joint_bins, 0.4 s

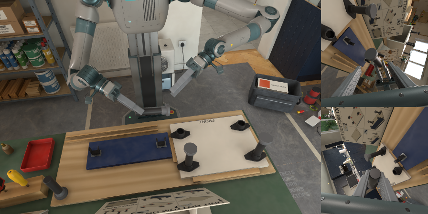R joints 26 23 -19 115 59 -71 -83, 638 -60 1110, 46 75 -48, -61 -12 -78, 30. L joints 67 58 -82 125 60 -26 -48, 584 92 1151, 44 -77 -47, 59 -14 79, 84. Torso joints 874. Base. Camera 1227 -32 1749, -68 7 -73, 13 99 -3

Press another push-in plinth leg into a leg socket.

122 122 130 134 126 133 140 0 110 99 139 106 108 130 149 168 128 128 128 128
